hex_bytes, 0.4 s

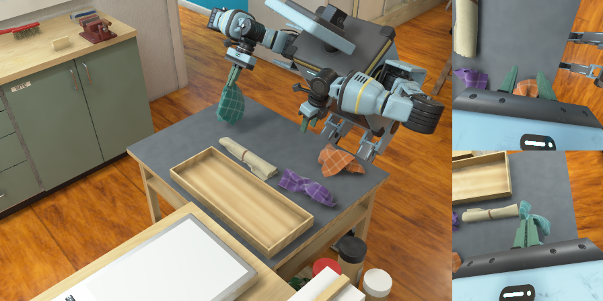R -31 830 1468, -43 83 -37, -70 -5 71, 2. L 239 919 1289, -16 97 20, 77 -1 64, 40. Base. Camera 1890, -4 62 79, 100 6 0

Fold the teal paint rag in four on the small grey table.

8417DD7B186982277AF878427E47D17FE880800A40800800800
